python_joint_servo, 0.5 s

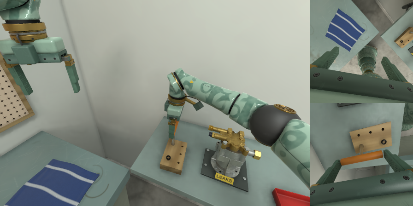R joints 88 16 -79 55 -139 114 116, 608 -145 994, -1 -1 -100, -90 43 0, 110. L joints 133 33 -110 77 162 -122 83, 516 221 1239, 0 0 -100, 0 -100 0, 110. Torso joints 353. Base. Camera 150 -9 1411, 84 -9 -54, -11 -99 0
right.servo_j([1.537, 0.277, -1.378, 0.962, -2.427, 1.988, 2.026])
right.gripper.move(0.110)
left.servo_j([2.321, 0.572, -1.916, 1.346, 2.819, -2.132, 1.454])
left.gripper.move(0.110)
torso.move(0.353)
base.move(0.000, 0.000, 0.000)

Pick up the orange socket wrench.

right.servo_j([1.480, 0.269, -1.372, 0.944, -2.435, 1.925, 2.048])
